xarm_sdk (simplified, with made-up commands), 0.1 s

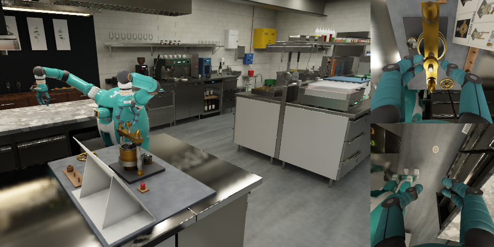R 364 -382 258, 0 -1 -100, 16 -99 1, 37, tips 0 -28 145, 12 26 147, -12 27 147. L 413 577 288, 0 1 -100, 95 -30 0, 34, tips 0 26 145, 12 -25 147, -12 -25 147. Base. Camera 1219 1501 658, -78 -55 -30, -58 82 0
right.set_servo_cartesian([364.0, -381.5, 257.5, 179.7, 0.3, 9.4])
right.set_gripper_position(252)
right.move_thumb(0.0, -27.9, 145.5)
right.move_index(11.5, 26.4, 146.7)
right.move_middle(-11.5, 26.8, 146.6)
left.set_servo_cartesian([413.0, 577.0, 287.8, -179.9, -0.3, 72.5])
left.set_gripper_position(230)
left.move_thumb(0.0, 26.0, 145.2)
left.move_index(11.5, -25.2, 146.7)
left.move_middle(-11.5, -25.3, 146.8)
base.move(0.0, 0.0, 0.0)

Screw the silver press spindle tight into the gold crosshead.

right.set_servo_cartesian([364.3, -381.7, 257.3, 179.7, 0.4, 9.4])
right.set_gripper_position(255)
right.move_thumb(0.0, -28.2, 145.4)
right.move_index(11.5, 26.5, 146.6)
right.move_middle(-11.5, 26.7, 146.6)
left.set_servo_cartesian([412.4, 577.8, 287.7, -180.0, -0.1, 98.5])
left.set_gripper_position(231)
left.move_thumb(0.0, 26.1, 145.2)
left.move_index(11.5, -25.4, 146.7)
left.move_middle(-11.5, -25.0, 146.8)
